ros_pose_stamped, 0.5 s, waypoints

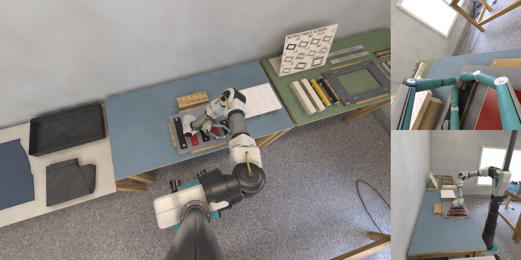R 353 -365 43, -38 -87 -33, 10 31 -94, 13, tips 0 -6 196, 15 6 199, -14 5 199. Base. Camera 30 -23 1140, 34 -11 -93, -30 -95 0
pose: {position: {x: 0.3531, y: -0.3647, z: 0.0426}, orientation: {x: -0.153, y: -0.800, z: 0.566, w: 0.128}}
gripper: {position: 0.0127}
thumb: {thumb_x: 0.0000, thumb_y: -0.0065, thumb_z: 0.1960}
index: {index_x: 0.0154, index_y: 0.0063, index_z: 0.1989}
middle: {middle_x: -0.0142, middle_y: 0.0052, middle_z: 0.1986}
base: {forward: 0.0000, left: 0.0000, turn_left: 0.000}

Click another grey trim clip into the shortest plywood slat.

pose: {position: {x: 0.3530, y: -0.3654, z: 0.0561}, orientation: {x: -0.172, y: -0.869, z: 0.454, w: 0.102}}
gripper: {position: 0.0293}
thumb: {thumb_x: 0.0000, thumb_y: -0.0202, thumb_z: 0.1992}
index: {index_x: 0.0200, index_y: 0.0109, index_z: 0.1990}
middle: {middle_x: -0.0186, middle_y: 0.0104, middle_z: 0.1997}
base: {forward: 0.0001, left: -0.0001, turn_left: 0.000}
